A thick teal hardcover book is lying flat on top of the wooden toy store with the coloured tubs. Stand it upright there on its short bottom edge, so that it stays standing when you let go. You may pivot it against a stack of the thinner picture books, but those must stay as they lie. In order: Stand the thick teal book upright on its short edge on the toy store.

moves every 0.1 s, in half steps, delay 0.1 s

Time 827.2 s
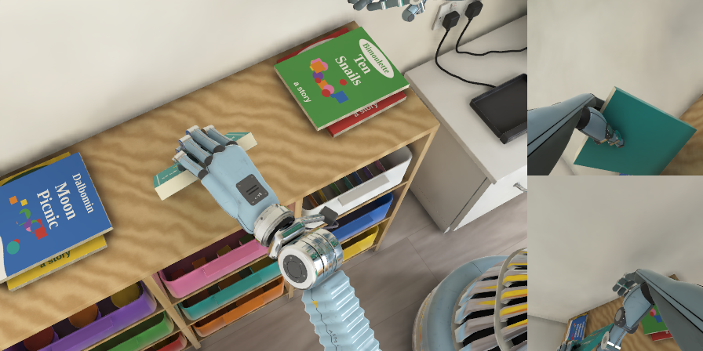C563 R540650402423520439451542576108t516523626i525655627m507655627r489656622l472656603e654640441 L470689355446579529546556431016t516425627i525393627m506392627r489392622l472392606e548705254

L479474527470490487500e462428549
L480478525470490487500
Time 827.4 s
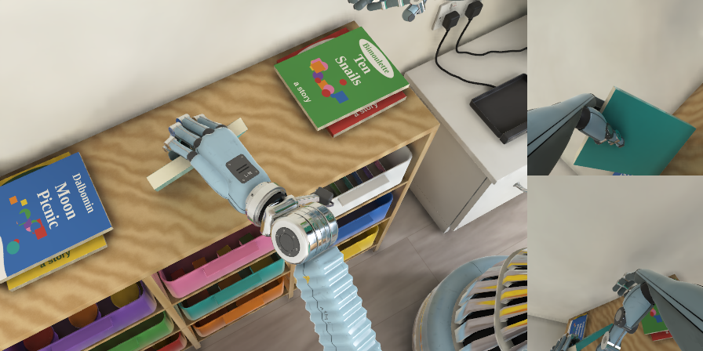C563 R540650402423520439451542576108t516523626i525655627m507655627r489656622l472656603e654640441 L468687357450585517551545427016t517425627i525392627m507392627r489392622l472392606e543697259

L482482524470490487500
L484488520470490487500
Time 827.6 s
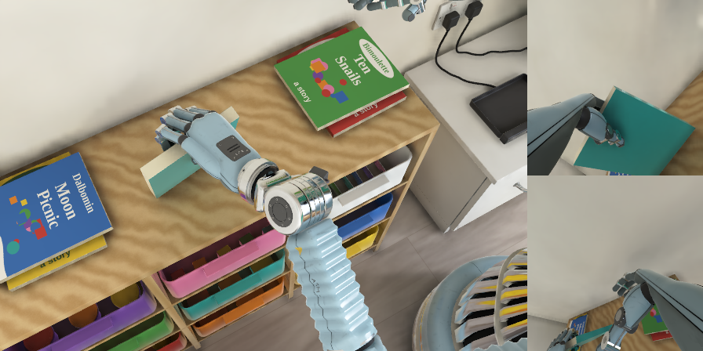C563 R540650402423520439451542576108t516523626i525655627m507655627r489656622l472656603e654640441 L465686359455589505557533424016t517425627i525392627m507392627r489392622l472392606e539690265

L488492519470490487500
L490494515470492487500
